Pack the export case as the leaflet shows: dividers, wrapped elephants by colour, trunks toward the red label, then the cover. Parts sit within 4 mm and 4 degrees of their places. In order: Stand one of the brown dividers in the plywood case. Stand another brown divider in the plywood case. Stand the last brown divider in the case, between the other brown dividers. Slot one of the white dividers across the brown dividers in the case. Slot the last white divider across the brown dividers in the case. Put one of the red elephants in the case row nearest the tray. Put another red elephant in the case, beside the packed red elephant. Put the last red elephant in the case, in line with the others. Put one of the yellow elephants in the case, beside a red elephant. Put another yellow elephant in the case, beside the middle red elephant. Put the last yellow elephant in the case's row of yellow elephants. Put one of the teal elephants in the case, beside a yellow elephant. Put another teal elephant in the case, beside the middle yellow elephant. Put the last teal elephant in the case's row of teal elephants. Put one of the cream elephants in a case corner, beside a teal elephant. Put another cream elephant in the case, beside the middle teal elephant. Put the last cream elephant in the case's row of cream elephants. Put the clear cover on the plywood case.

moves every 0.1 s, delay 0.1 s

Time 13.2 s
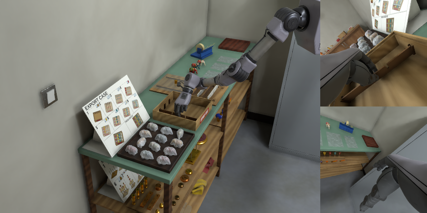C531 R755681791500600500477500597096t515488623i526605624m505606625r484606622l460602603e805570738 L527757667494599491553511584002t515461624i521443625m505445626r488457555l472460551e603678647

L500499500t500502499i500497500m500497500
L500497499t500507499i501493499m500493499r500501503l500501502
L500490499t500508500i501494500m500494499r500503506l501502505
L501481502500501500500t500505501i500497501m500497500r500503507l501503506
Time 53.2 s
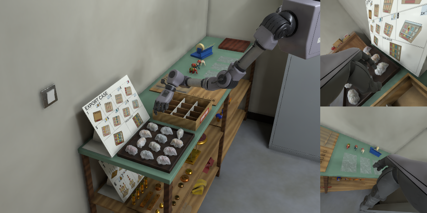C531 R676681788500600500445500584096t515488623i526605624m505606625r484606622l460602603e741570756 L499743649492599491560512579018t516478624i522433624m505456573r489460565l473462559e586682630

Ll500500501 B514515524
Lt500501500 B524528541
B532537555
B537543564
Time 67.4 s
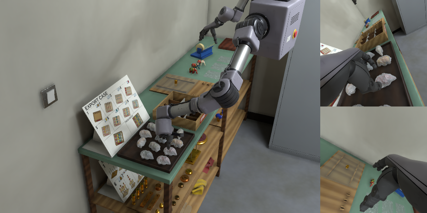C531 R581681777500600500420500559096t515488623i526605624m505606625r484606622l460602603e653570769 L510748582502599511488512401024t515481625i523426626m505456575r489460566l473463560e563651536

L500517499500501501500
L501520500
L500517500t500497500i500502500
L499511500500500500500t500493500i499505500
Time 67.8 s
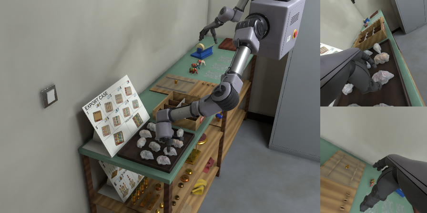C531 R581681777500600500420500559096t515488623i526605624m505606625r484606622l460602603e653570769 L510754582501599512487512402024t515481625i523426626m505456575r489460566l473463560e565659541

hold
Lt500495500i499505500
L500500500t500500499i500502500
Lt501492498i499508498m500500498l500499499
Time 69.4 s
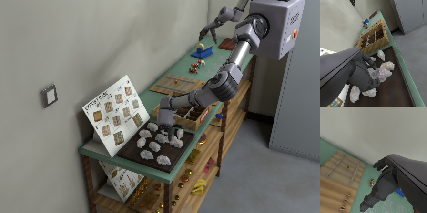C531 R581681777500600500420500559096t515488623i526605624m505606625r484606622l460602603e653570769 L515739592500600507483507402013t514473624i522433625m505456564r488459557l473462552e560640532

L529496561495507502500
L528498562495506503500
L527500561494505503500r500499499l500499500
L526500562493505504500
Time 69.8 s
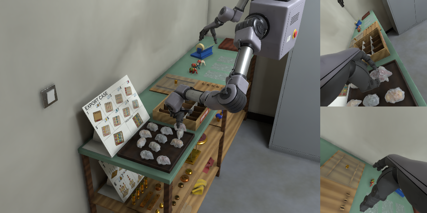C531 R581681777500600500420500559096t515488623i526605624m505606625r484606622l460602603e653570769 L527738617498600499474499403014t514473624i522433625m505455563r488458556l472461551e576667542

L526500562493506504500
L526500559494506503500
L525501555495505503500
L521502545496504502500
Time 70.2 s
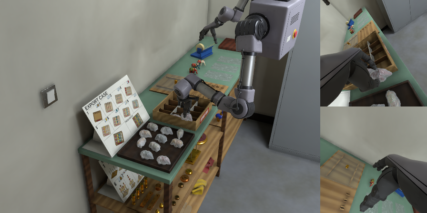C531 R581681777500600500420500559096t515488623i526605624m505606625r484606622l460602603e653570769 L538738642492599491468489406014t514473624i522433625m505455563r488457555l472460551e598692581

L515505531497503501500
L508505517
L504503506
hold
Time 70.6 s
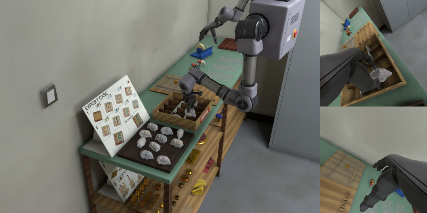C531 R581681777500600500420500559096t515488623i526605624m505606625r484606622l460602603e653570769 L542739650491599489466487407014t514473624i522433625m505455563r488457555l472460551e605695597

hold
L499509500
L499517500500499500500
L500523500
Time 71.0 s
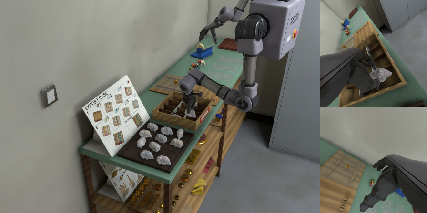C531 R581681777500600500420500559096t515488623i526605624m505606625r484606622l460602603e653570769 L542743650491599489466487407014t514473624i522433625m505455563r488457555l472460551e605695597

L500524500
L500523500
L500518500t504484496i498517495
L500511500t501494499i499506499
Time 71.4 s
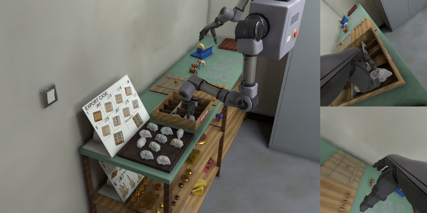C531 R581681777500600500420500559096t515488623i526605624m505606625r484606622l460602603e653570769 L542752650491599489466486407014t514473624i522433625m505455563r488457555l472460551e605695597

L500504500t500501500i500499500
hold
L500499500i500499500
L500498500t500503500i500498500m500500502r500501502l500501501
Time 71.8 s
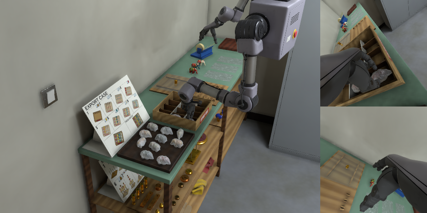C531 R581681777500600500420500559096t515488623i526605624m505606625r484606622l460602603e653570769 L542753650491599489466487407016t514474624i522431625m505455563r488457555l472460551e605695597

L500497500t500505500i500496500m500501505r500501505l500501504
Lt501505500i500498500m500502507r500501505l500501504
Lm500500506r500501506l500501505
Lt501504500m500500504r500501504
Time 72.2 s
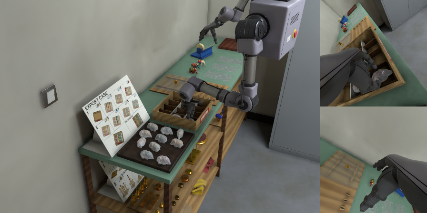C531 R581681777500600500420500559096t515488623i526605624m505606625r484606622l460602603e653570769 L542752651491599489466487407019t514476624i523428625m505457570r489459561l473461556e605695597

Lt501504501l500501502
L500499499
L500490498t500505501
L498480494
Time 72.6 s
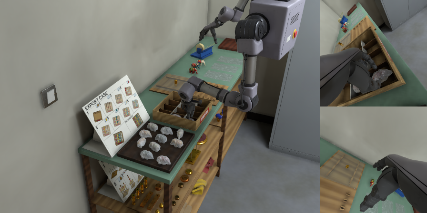C531 R581681777500600500420500559096t515488623i526605624m505606625r484606622l460602603e653570769 L542751650491599489466487407021t515478624i523429625m505457572r489460564l473462558e605695597

L489477478500499499500
L482481461501498499500i500498500m500500501r500500501l500500501
L476488447503497498500m500500502r500500502
L474496442505496497500i500498500l500500501
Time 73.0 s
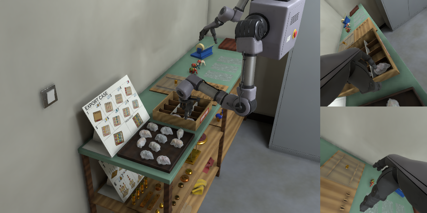C531 R581681777500600500419500559096t515488623i526605624m505606625r484606622l460602603e654570769 L535743636492599490469488406025t515481625i523427625m505457573r489460565l473462558e595690575

L472499440506495497500l500500501
L471500438506494497500t500499500
L472500438506494497500
L471500439506495497500
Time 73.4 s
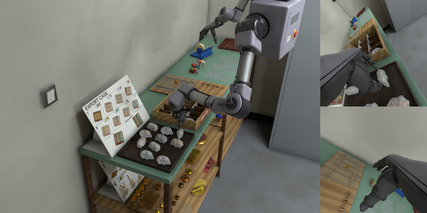C531 R581681777500600500419500559096t515488623i526605624m505606625r484606622l460602603e654570769 L524743611497600498475497403025t515481625i523426625m505457574r489460566l473462559e575666542

L471501438505495498500
L471501438505494498500
L471500438506494498500
L471499441506495498500
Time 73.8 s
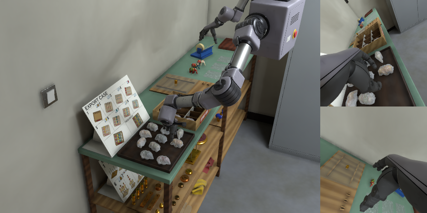C531 R581681777500600500420500559096t515488623i526605624m505606625r484606622l460602603e654570769 L511743585500600505483505402024t515481625i523426625m505457574r489460566l473462559e561645534

L474502445505496498500
L477506451504496499500
L486512467
L493516482
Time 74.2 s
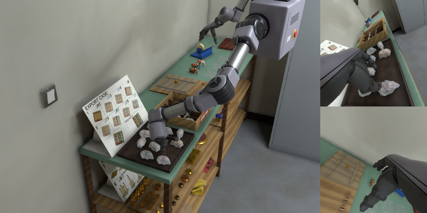C531 R581681777500600500420500559096t515488623i526605624m505606625r484606622l460602603e653570769 L502745565501599512489512401024t515481625i523426625m505457574r489460566l473462559e558650538

L498512494
L500505499
L500501500
hold
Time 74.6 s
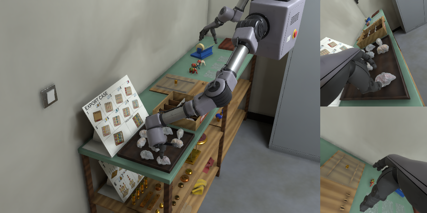C531 R581681777500600500420500559096t515488623i526605624m505606625r484606622l460602603e653570769 L501748564501599511488511401024t515481625i523426625m505457574r489460566l473462559e557653541

hold
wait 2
L500500501
hold
hold
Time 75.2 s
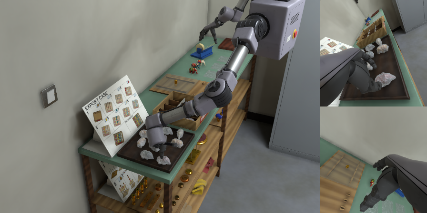C531 R581681777500600500420500559096t515488623i526605624m505606625r484606622l460602603e653570769 L501748564501599511488511401024t515481625i523426625m505457574r489460566l473462559e557653541

hold
L500508499501500500500
L500516499
L500520500
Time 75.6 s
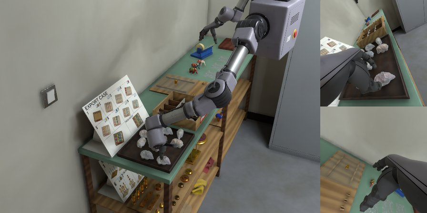C531 R581681777500600500420500559096t515488623i526605624m505606625r484606622l460602603e653570769 L501751564501599512488512401024t515481625i523426625m505457574r489460566l473462559e557657544

L500518500t500497500i500501500
L500511500t500494500i499504500
hold
L500501499t500495500i500504500
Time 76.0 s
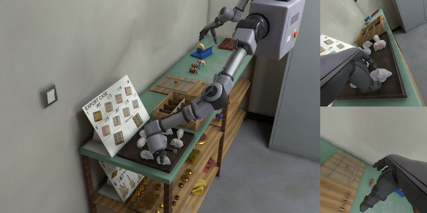C531 R581681777500600500420500559096t515488623i526605624m505606625r484606622l460602603e653570769 L502756564501599512488512401018t515476625i523429625m505457574r489460566l473462559e555662549

Lt500495500i500504500
Lt500495500i500499500
Lt501493498i500507498
Lt502485495i499516495m500500497r500500497l500500498
Lt502479492i498524492
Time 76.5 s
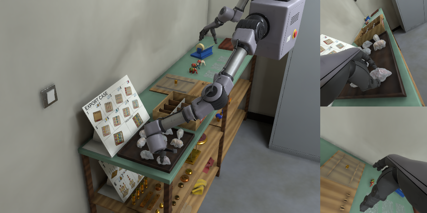C531 R581681777500600500420500559096t515488623i526605624m505606625r484606622l460602603e653570769 L502756564501599512488512401015t515473625i523430625m505457574r489460565l473462559e556662549

L499498500i498522493m500500497r500500497l500500497
L499490500t503479493m500500497r500500497
L499480500t505479494m500500497l500500498
L500467504m500500497r500500497l500500498
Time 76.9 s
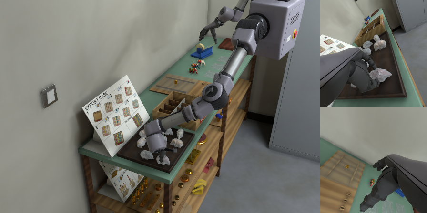C531 R581681777500600500420500559096t515488623i526605624m505606625r484606622l460602603e653570769 L501754564501599512488512401013t512472624i522432625m505456569r489459561l473462556e557658545

L500459513
L501464532499502500500m500500497r500499497l500499498
L501477549497503500500
L502489561497504501500t505478493m500500497r500499498l500499498
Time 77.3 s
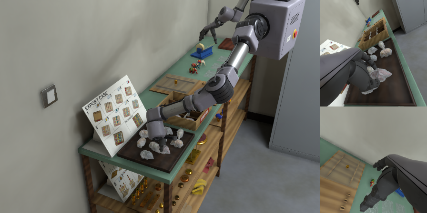C531 R581681777500600500420500559096t515488623i526605624m505606625r484606622l460602603e653570769 L501739573501600510487510401013t513472624i522432625m505456566r488459558l473462554e557644535

L501496562497504501500
L501499563496505502500m500499498r500499499l500499498
L500499562496505502500
L500499562496504502500
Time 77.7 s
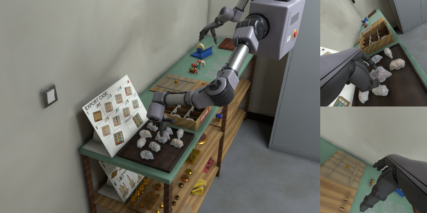C531 R581681777500600500420500559096t515488623i526605624m505606625r484606622l460602603e653570769 L502738598500600503480503402014t513472624i522432625m505456563r488458556l472461552e560659543

L500500561496504502500
L500500562496504502500
L500500562496504503500
L500499562496504503500
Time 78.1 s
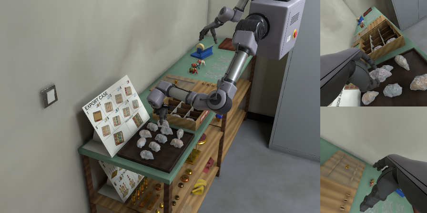C531 R581681777500600500420500559096t515488623i526605624m505606625r484606622l460602603e653570769 L502738624497600498474497403014t513472624i522432625m505455563r488458556l472460551e564680567

L501499562495504502500t506478493i498521493l500499500
L501500560495505502500
L501500560496505503500
L501500556497504502500
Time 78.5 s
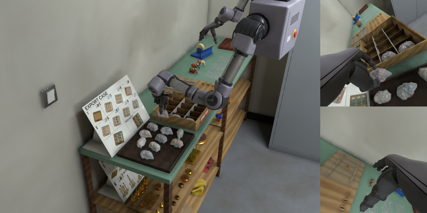C531 R581681777500600500420500559096t515488623i526605624m505606625r484606622l460602603e653570769 L502738650494599492468490406014t514473624i522432625m505455563r488458556l472459551e566689600

L501501550497502502500
L500503535498501501500
L501505523
L500504511
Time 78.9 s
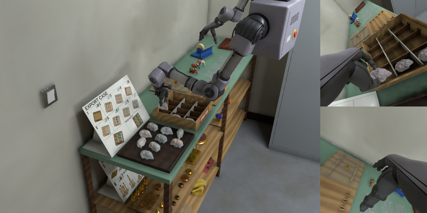C531 R581681778500600500420500559096t515488623i526605624m505606625r484606622l460602603e653570769 L503738669492599489465487407014t515473624i522432625m505455563r488458556l472459551e566688618

hold
hold
hold
hold
L500508499500500501500
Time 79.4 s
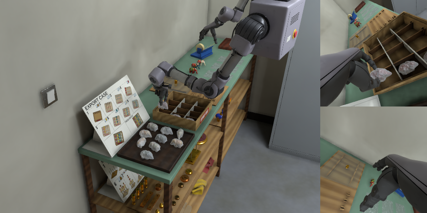C531 R581681777500600500420500559096t515488623i526605624m505606625r484606622l460602603e653570769 L503739671492599489465487407014t515473624i522432625m505455563r488458556l472459551e566688619

L500517499
L501523500
L500524500
L500522500
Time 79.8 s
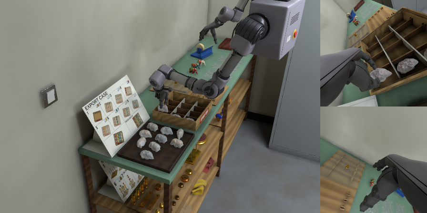C531 R581681777500600500420500559096t515488623i526605624m505606625r484606622l460602603e653570769 L503747671491599489466486407014t515473624i522432625m505455563r488458556l472459551e566688619

L500519500t504483495i499516495
L500511501t501494499i499506499
Lt500501500i500499500
hold
